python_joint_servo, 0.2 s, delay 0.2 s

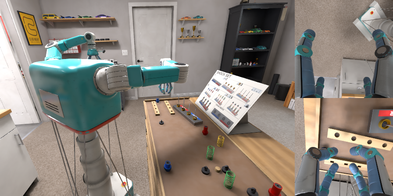R joints 76 48 -64 79 -94 93 39, 543 -240 981, 0 0 -100, -99 -12 0, 36, tips 0 -24 123, 24 0 123, 0 25 123, -25 0 123. L joints 96 85 -64 113 -63 104 -36, 368 328 1179, -1 0 -100, 0 -100 0, 126, tips 0 73 123, 73 0 123, 0 -73 123, -73 0 123. Torso joints 468. Base. Camera -344 -677 1327, 77 52 -37, 55 -83 -4
right.servo_j([1.331, 0.832, -1.119, 1.374, -1.643, 1.625, 0.677])
right.gripper.move(0.036)
right.move_thumb(0.000, -0.024, 0.123)
right.move_index(0.024, 0.000, 0.123)
right.move_middle(0.000, 0.025, 0.123)
right.move_ring(-0.025, 0.000, 0.123)
left.servo_j([1.674, 1.491, -1.115, 1.979, -1.098, 1.814, -0.634])
left.gripper.move(0.126)
left.move_thumb(0.000, 0.073, 0.123)
left.move_index(0.073, 0.000, 0.123)
left.move_middle(0.000, -0.073, 0.123)
left.move_ring(-0.073, 0.000, 0.123)
torso.move(0.468)
base.move(0.000, 0.000, 0.000)

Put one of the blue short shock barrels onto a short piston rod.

right.servo_j([1.351, 0.630, -1.165, 1.223, -1.698, 1.571, 0.723])
